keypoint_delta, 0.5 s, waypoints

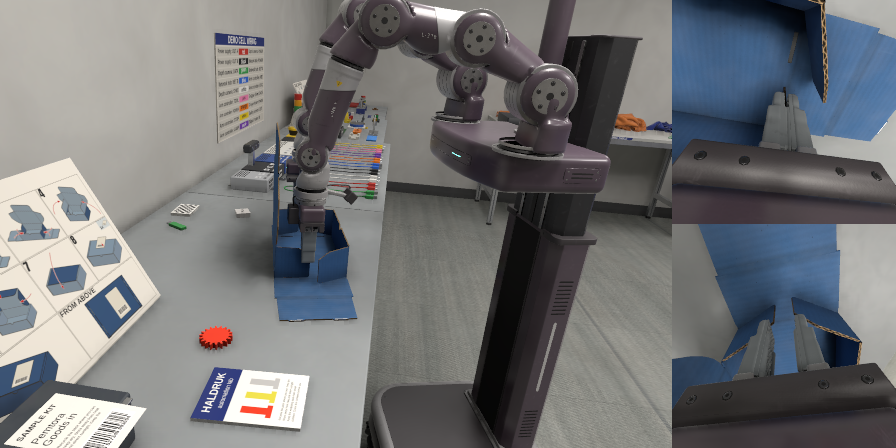R -62 400 1155, 0 100 1, 99 0 14, 25. L -35 423 899, -1 100 0, 17 0 -98, 3. Base. Camera 478, 2 36 93, 100 -6 0

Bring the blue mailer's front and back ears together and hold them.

R502503501497500498506500500 L500501500512500440491500561 B500500500
